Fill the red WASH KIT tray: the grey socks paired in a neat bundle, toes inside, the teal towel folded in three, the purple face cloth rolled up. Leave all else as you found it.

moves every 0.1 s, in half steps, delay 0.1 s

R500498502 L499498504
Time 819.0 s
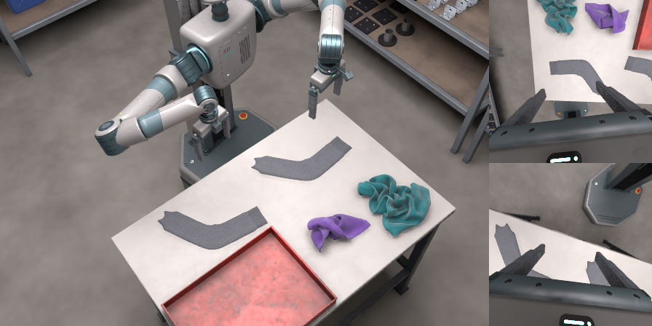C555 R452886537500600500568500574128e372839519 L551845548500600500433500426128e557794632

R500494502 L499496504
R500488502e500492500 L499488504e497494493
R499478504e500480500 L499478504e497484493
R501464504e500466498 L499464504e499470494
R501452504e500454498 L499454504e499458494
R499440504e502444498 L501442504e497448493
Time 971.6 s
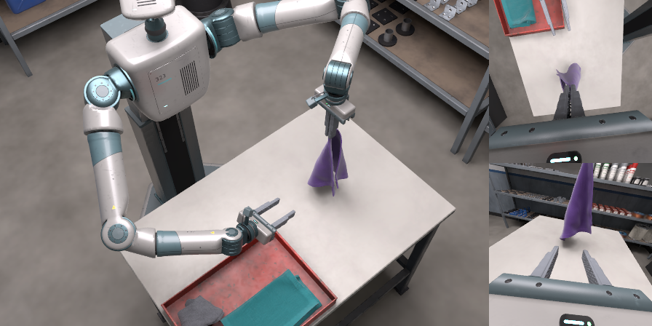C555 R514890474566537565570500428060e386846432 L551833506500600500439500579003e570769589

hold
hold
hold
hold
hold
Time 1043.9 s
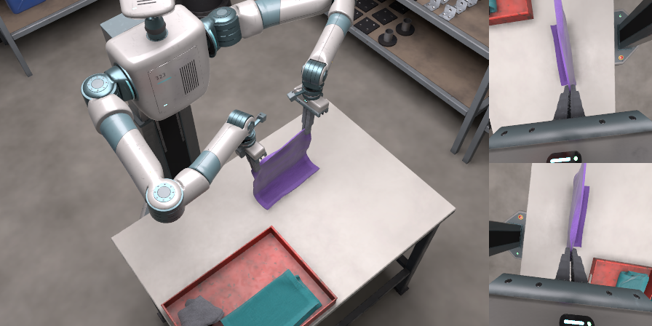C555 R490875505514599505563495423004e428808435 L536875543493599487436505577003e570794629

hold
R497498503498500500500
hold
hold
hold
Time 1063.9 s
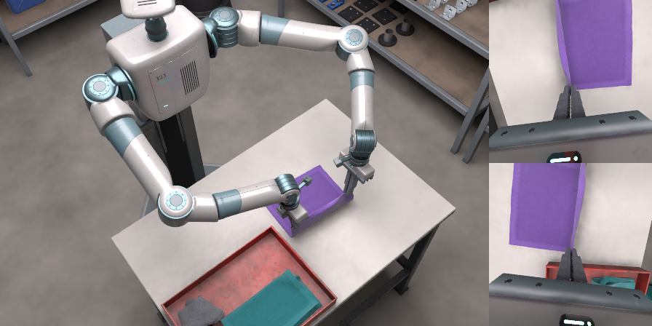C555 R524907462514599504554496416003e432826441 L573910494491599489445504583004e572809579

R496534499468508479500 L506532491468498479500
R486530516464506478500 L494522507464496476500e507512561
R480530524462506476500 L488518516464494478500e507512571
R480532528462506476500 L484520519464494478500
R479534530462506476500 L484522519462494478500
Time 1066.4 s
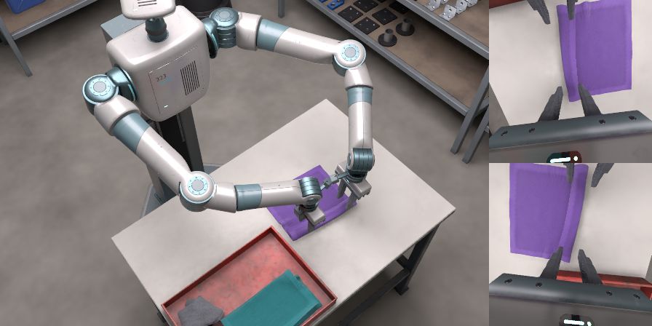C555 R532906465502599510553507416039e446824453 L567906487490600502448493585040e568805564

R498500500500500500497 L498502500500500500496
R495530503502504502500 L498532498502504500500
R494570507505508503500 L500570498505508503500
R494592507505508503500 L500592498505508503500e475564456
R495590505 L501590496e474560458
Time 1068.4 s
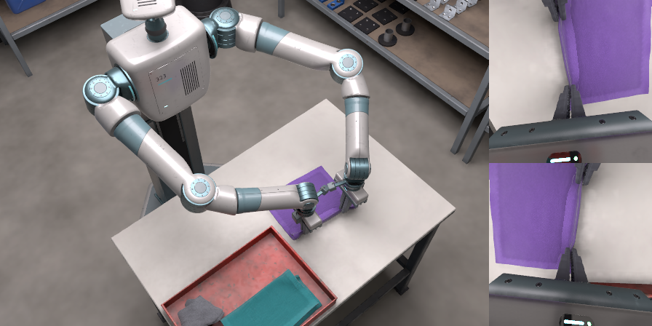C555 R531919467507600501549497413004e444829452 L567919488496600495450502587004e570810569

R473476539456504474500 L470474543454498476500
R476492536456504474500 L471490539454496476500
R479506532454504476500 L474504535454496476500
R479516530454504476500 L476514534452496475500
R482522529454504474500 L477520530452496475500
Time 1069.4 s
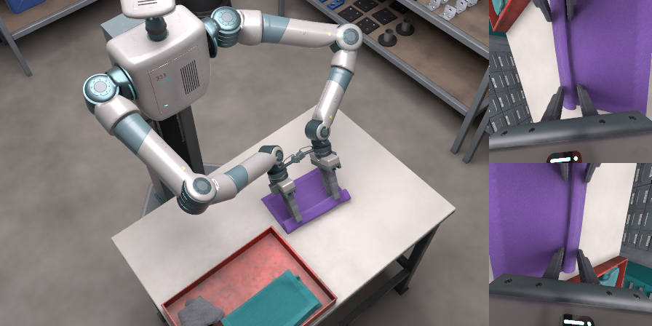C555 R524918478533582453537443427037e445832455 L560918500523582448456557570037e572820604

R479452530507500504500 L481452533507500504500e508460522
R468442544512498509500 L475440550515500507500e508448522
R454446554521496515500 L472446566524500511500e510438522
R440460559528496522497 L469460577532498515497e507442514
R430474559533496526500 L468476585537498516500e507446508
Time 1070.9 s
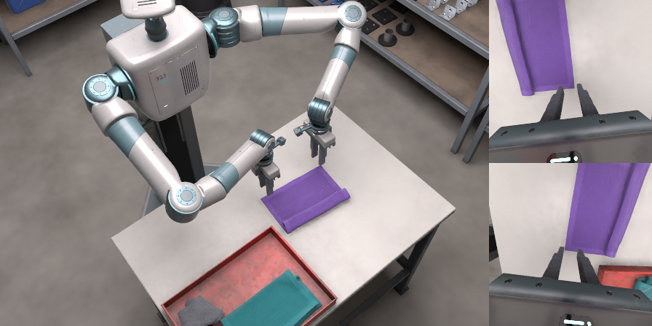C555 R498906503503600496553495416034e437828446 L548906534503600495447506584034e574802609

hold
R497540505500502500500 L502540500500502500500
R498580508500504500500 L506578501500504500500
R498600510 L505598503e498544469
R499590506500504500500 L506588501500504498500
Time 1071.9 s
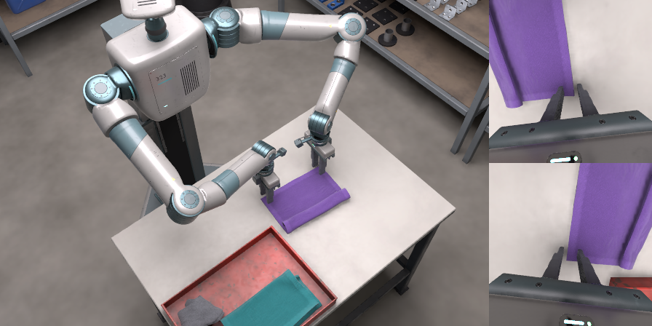C555 R498923504503600496551495414034e436838450 L549923534503600495449506586034e574810603

R498504502500500500466 L498504502500500502466
hold
hold
R495504503 L497504505502500500500
R498498500 L500502500
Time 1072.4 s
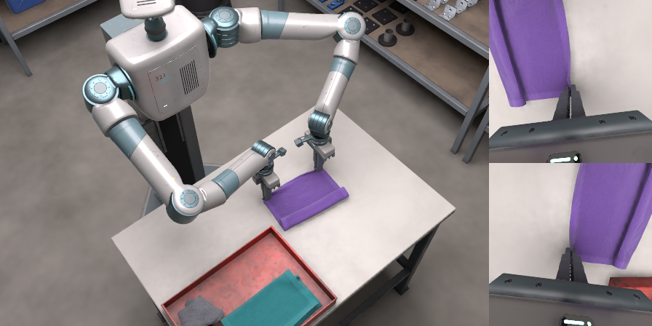C555 R498923504503600495551494414003e436838450 L549923534503600494449506586004e574810604

R508466483510500500500 L510470484507500508500
R518432463518500500500 L520436463509500514500
R531410441521500498500 L532414444508500518500
R537408430519500496500 L535408430506500520500
R541420425515500495500 L539416424503500517500
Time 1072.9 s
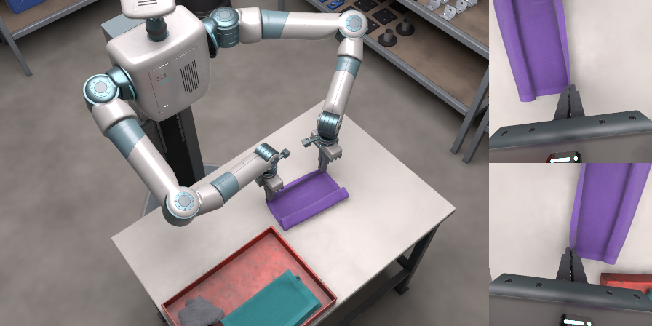C555 R503912497503600504551502414003e432832444 L554913527495600499449498586003e574804600

R542432427511500494500 L540430427501500515500e500472451
R530454445 L530452445
hold
R505488487
R499494496500500498500
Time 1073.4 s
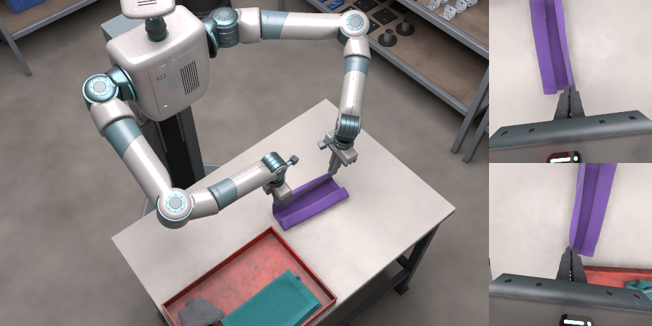C555 R509904487506599510551505414003e430826440 L559904517488599499449495586003e574800594

L498496500
hold
hold
hold
hold
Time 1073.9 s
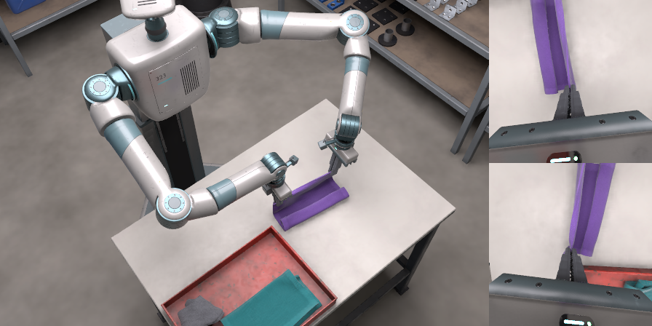C555 R509904487506599510551505414003e430826440 L559904517488599499449495586003e574800594

R496500499
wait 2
R510482484504502499500 L512476480502504502500
R521464468506504499500 L529458459503506507500
R533456450510506500500 L542448437504508509500
R536462438512504501500 L546454426506508509500
R540480429514502503500 L546474420510506508500e484502392
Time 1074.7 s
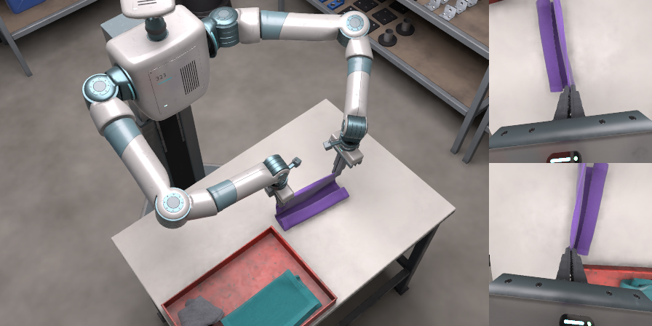C555 R512899482507599513550508414003e430824439 L564898511485599501452492587003e574799587

R541498425515500505500 L547496416512506509500e476516374
R538522426515500507500 L542520419515504507500
R535538432515498507500 L538540426515504507500
R529554441513498507500 L532554437513502505500
R523562450511498504500 L525564448511502504500
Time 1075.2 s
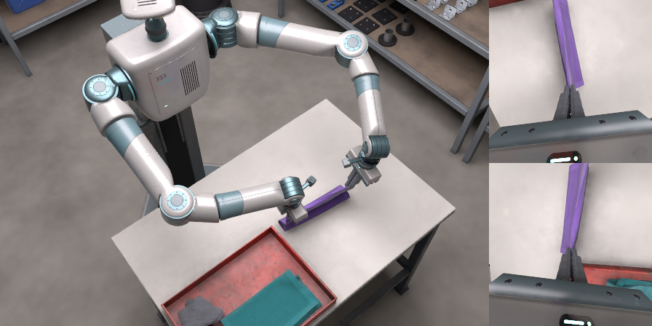C555 R520902467502597523549519415003e435826444 L573900495478597510456481588003e568805564

R516568463509498504500 L519570461509502504500
R510570473507498504500 L514572470508502502500
R506570481505500503500 L508574479508500502500
R505568487503500503513 L505568485506500501513
R503548488 L502550490
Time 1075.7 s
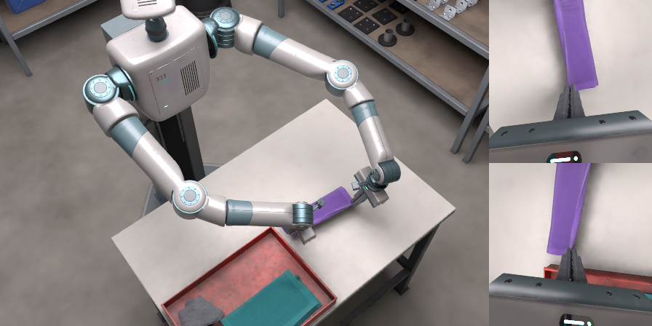C555 R524915460499595530549526417004e442832452 L577915487475595517457474587003e559818547

R502524492500500500513 L502524492500500498522
R501496494498500498500 L502496492498500498500
R501476494495500497500 L502474492495500495500e504482499
R501452494489502494500 L499450494489500494500e527454528
R500436500481502492508 L494434499484498488508
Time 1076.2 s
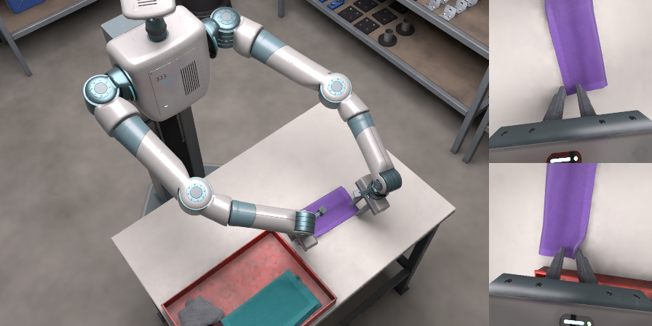C555 R525918459499596529549526417028e443832453 L578918485476596516457474587028e558818546

R498436520477502491500 L481434514481496486500
R493446541475502491500 L463446529479496485500
R489460563475504491509 L448460544477496485509
R488470577473504490500 L433470555477498483500
R485476591471504492509 L423476565476498480509e537452614
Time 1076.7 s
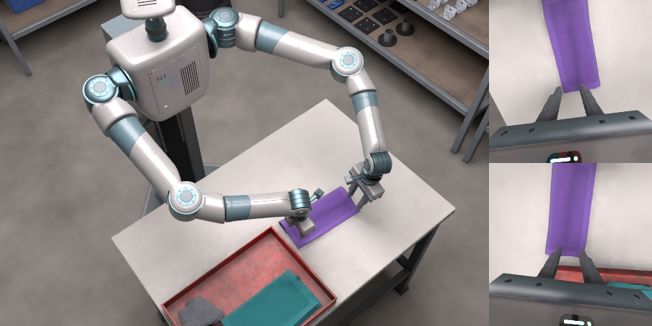C555 R525908464506599514549509413045e437826445 L574908489486599503453491588045e569805567

R485478601469502491500 L413476571476498480500
R485480597471502492500 L416478570476498480500
R487486571479502493500 L436484550482498488500
L462490527
hold
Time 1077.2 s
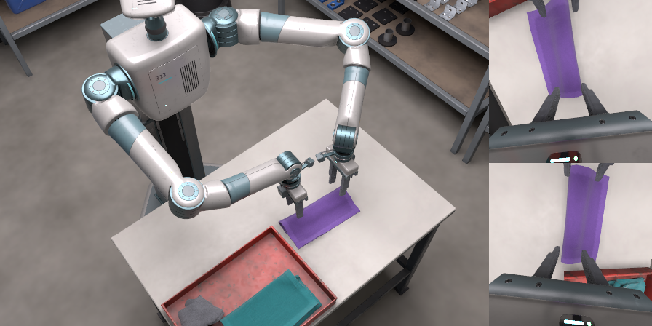C555 R523904481511599495547490412054e440822447 L560904502499599488452510587054e574799585

hold
L494498501
hold
hold
hold
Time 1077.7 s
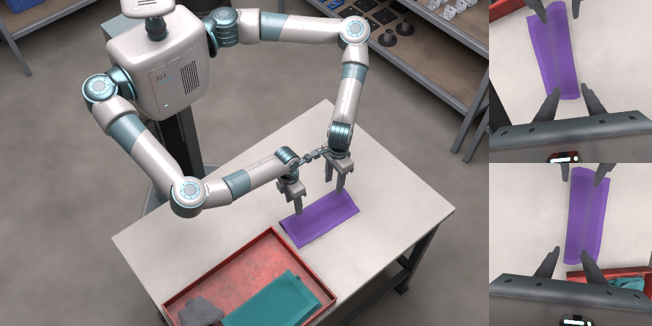C555 R523904482511599494547489412054e440822447 L559904502499599487452511587054e574799586

hold
R498498500
hold
R498496502
hold
hold
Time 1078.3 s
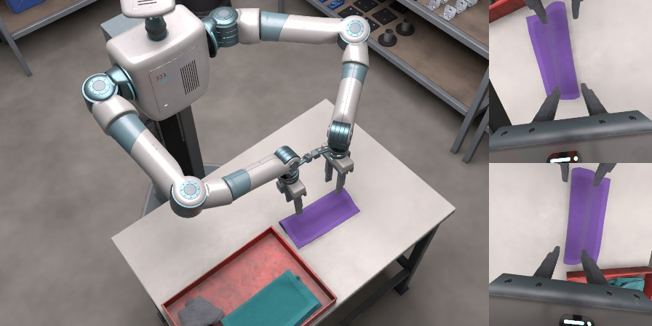C555 R523904482511599494547489412054e440822447 L559904502499599487452511587054e574799586

R498498502
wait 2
R497522497502498502500 L496520501502498500500
R495552493505494503500 L494552501505496503500
R496574491505494503500 L494574501505494503500
R496578491505494503500 L494578499
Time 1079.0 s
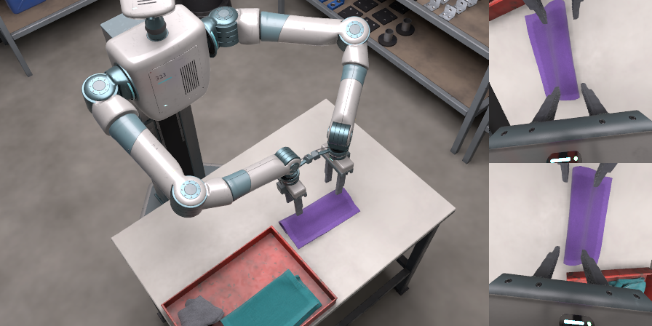C555 R523908482510599496548491413054e440825448 L558908502498599489451509587054e573802583

R497568495 L496568499502496500500e492540470
R496558499 L496556501e493530474
R496542501 L496540501
R496526501 L496524499
hold
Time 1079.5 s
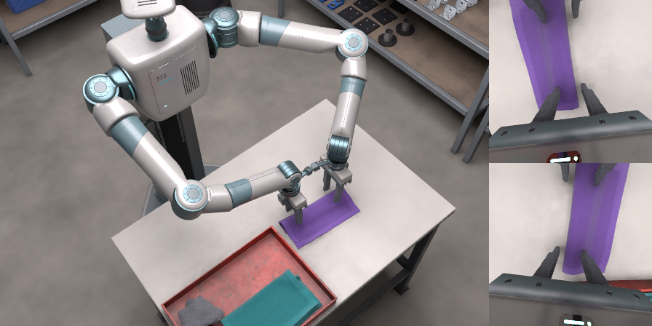C555 R522921481509600498550494414054e440832450 L558920502498599490449507586054e572808579

L498506502
hold
R498502500500500500497 L498502502500500500497
hold
R498502500500500500497 L498502502502500500497
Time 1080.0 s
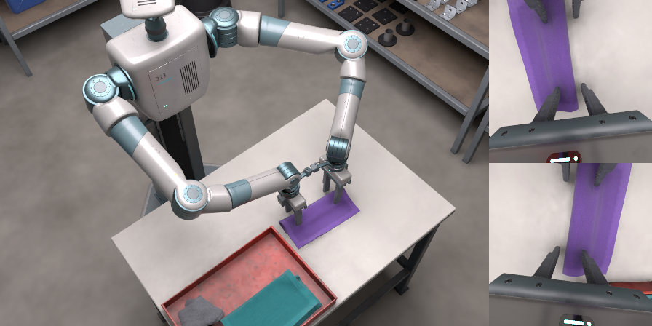C555 R522921481509600497550493414051e440832450 L558921502498599490449508586051e572808579

hold
R496500501500500500497 L498502502502500500497
hold
R496500501502500500497 L497502503502500500497
hold
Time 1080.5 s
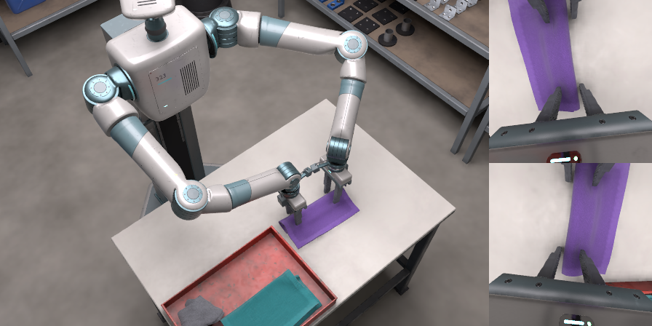C555 R522921481510599497550492414043e440832450 L558921501498599490449508586043e572808579

R496500501502500500497 L495502503502500500497
hold
R495502503500500500497 L495502503502500500497
hold
R498502502500500500497 L497502503502500500497
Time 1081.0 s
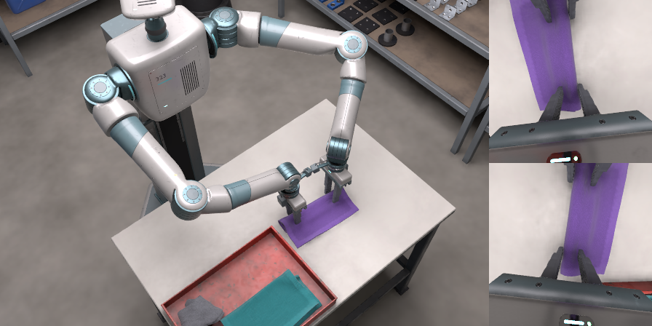C555 R522921481510599497550493414038e440832450 L558921501498599490449508586037e572808579

hold
R498500502502500500497 L497502503500500500497
hold
R496502501502500500497 L497502503502500500497
hold
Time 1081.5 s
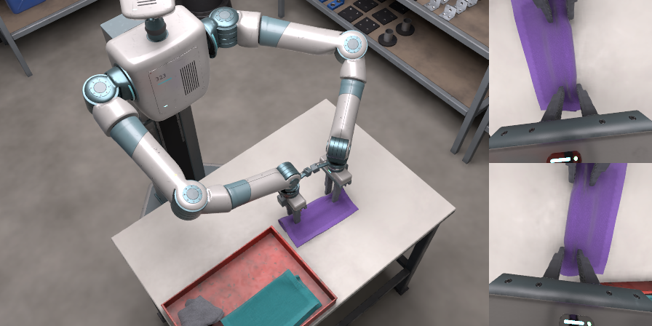C555 R522921481510599497550493414030e440832450 L558921501498599490449508586030e572808579

R496502501500500502497 L497502503502500500497
hold
R498502502500502500497 L497502503500500500497
hold
R498502502500500500497 L497504503502500500497
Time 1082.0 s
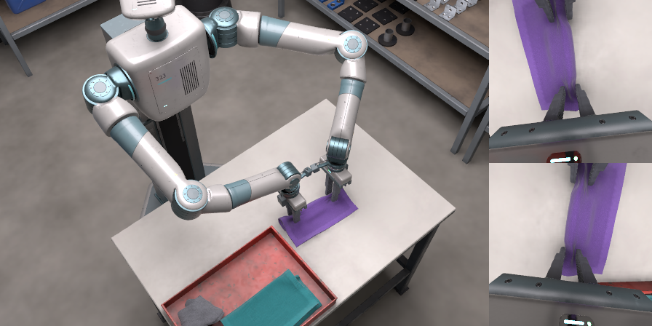C555 R522921481510599497550493414026e440832450 L558921502498599490449508586026e572808579

hold
R496504499500500500497 L498504502502500500497
hold
R496504499502500500497 L498504502500500500497
hold
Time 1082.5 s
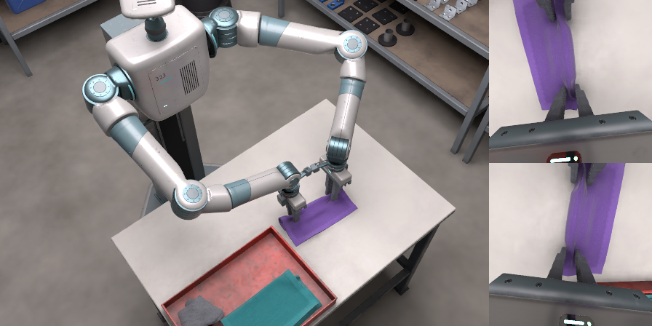C555 R522921481510599497550493414022e440832450 L558921502498599490449507586021e572808579

R498504500500500500497 L500504502500500500497
hold
R498504500500500500497 L500504502500500500497
hold
R497506497500500500497 L500504500500500500497
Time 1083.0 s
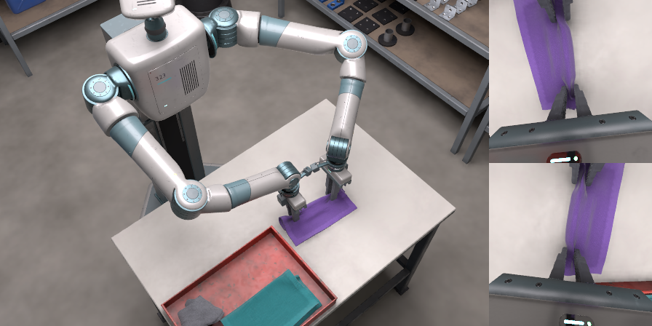C555 R522921481510599498550493414019e440832450 L558921502497599490449507586018e572808579

hold
R497504497500500502497 L500504500502500500497
R497482497502500502500 L500482500504500501500
R499452494505500505500 L500450498507500504497
R500420490509498506497 L499420494509500504500
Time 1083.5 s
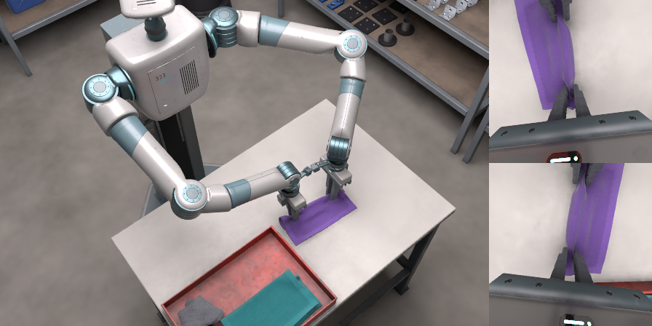C555 R522920481509600498550494414016e440831450 L558920502497600491449506586014e572807579

R499396487511496506497 L496396491509498504497
R496380481511492506497 L490380490509494504500e501440488
R491374474509488506500e501454484 L483372486509490506497e499434485
R491368463509484506497e493426474 L477368483509484506500e498432481
R490368459509480506500e495424476 L476368480509482506500e496436483
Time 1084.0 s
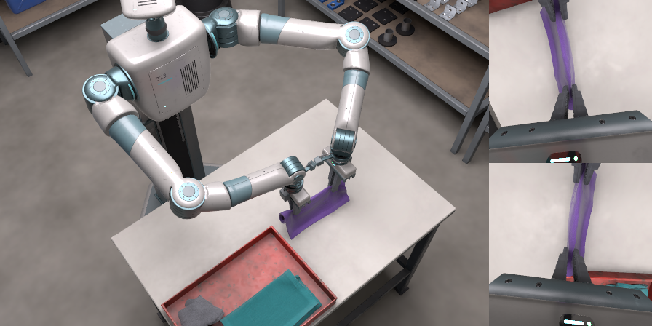C555 R523900477505600505554501416012e439820445 L557899500494600497446499584010e573795578

R491394465505484503500 L479394485507484504500e495450487
R492432480 L486432491
R495468493502494500500 L490468498
R497488497
hold
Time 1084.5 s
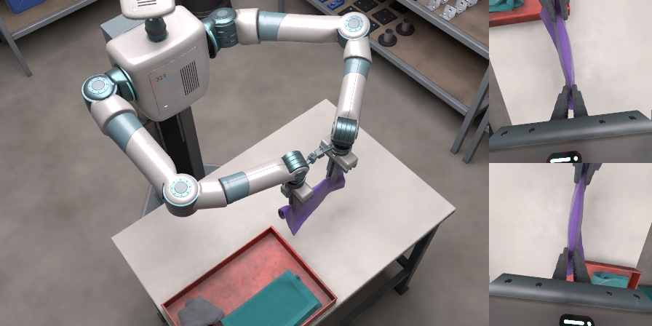C555 R522884472503600508561505421012e438811442 L554884497492600500440495580010e572788577

hold
hold
hold
hold
hold
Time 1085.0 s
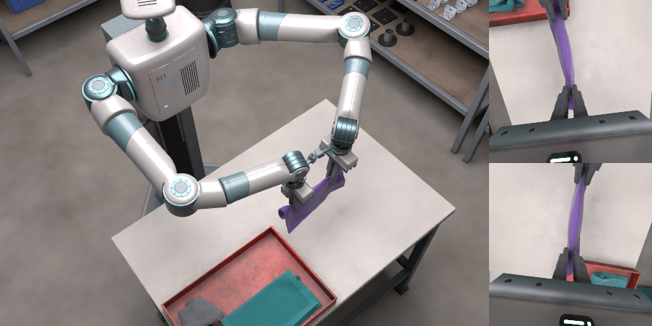C555 R522884472503600508561505421012e438811442 L554884497492600500439495579010e572788577

hold
hold
R496498501
hold
hold
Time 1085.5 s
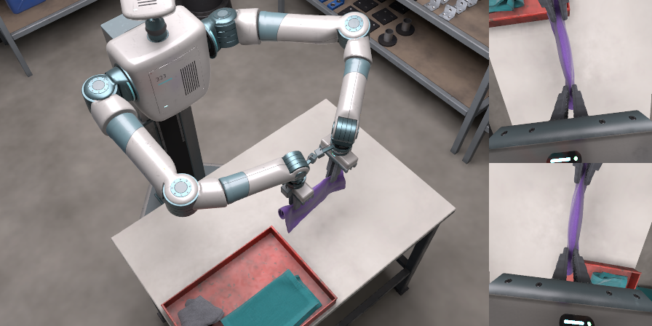C555 R522884472503600508561505421012e438811442 L554884497492600500440495579010e572788577

hold
hold
hold
hold
hold
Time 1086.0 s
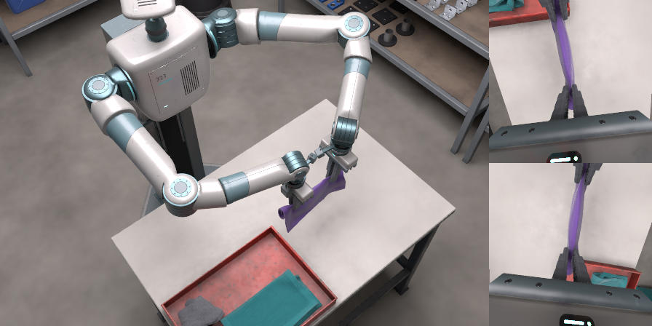C555 R522884472503600508561505421012e438811442 L554884497492600500440495579010e572788577

hold
hold
hold
hold
hold
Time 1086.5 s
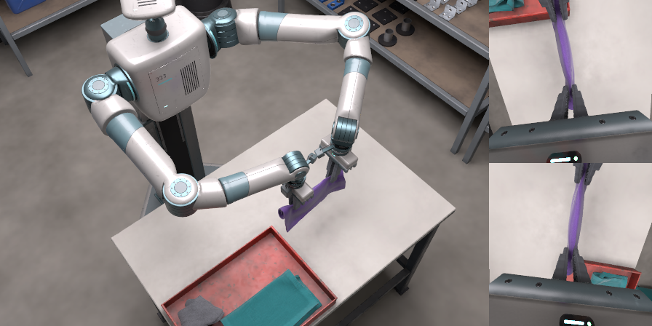C555 R522884472503600508561505421012e438811442 L554884497492600500440495579010e572788577

hold
hold
hold
hold
hold
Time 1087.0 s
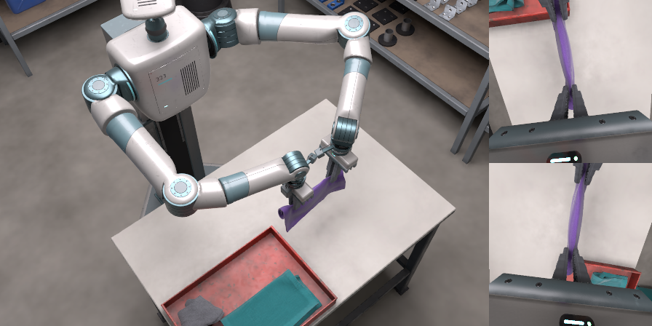C555 R522884472503600508561505421012e438811442 L554884497492600500440495579010e572788577

hold
hold
hold
hold
hold
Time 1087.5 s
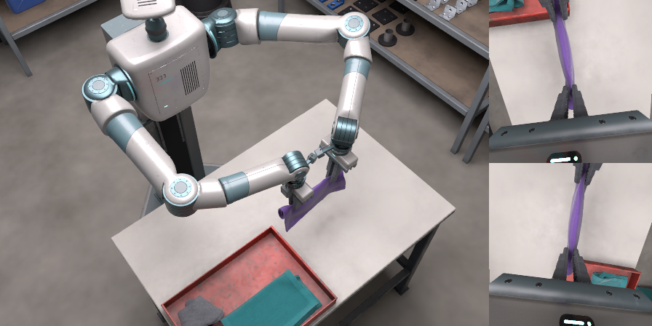C555 R522884472503600508561505421012e438811442 L554884497492600500440495579010e572788577

hold
hold
hold
hold
hold
